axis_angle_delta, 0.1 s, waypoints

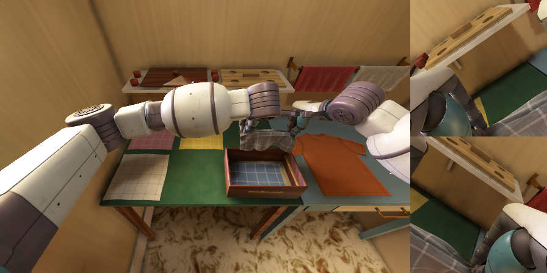R 654 -352 249, 9 0 -100, 100 0 9, 0, tips 19 42 154, 26 61 154, 6 60 155. L 662 -167 251, 10 0 -99, -99 0 -10, 0, tips 20 -44 152, 27 -59 154, 7 -53 150. Base. Head 0 46. Camera 187 0 684, 70 0 -72, 0 -100 0

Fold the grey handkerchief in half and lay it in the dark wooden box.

right position: -3.8 -0.1 -0.1; rotation: 0.07 0.95 0.31 0.4; thumb: 0.6 3.0 -1.1; index: 0.3 -1.8 -0.8; middle: 0.1 -0.9 -0.5
left position: -3.9 -0.1 -0.1; rotation: 0.54 0.84 0.02 0.7; thumb: 0.4 -1.8 -0.7; index: 0.2 1.5 -0.6; middle: 0.0 0.1 -0.1
base: 0.1 0.0 0.0
head: -0.2 0.0
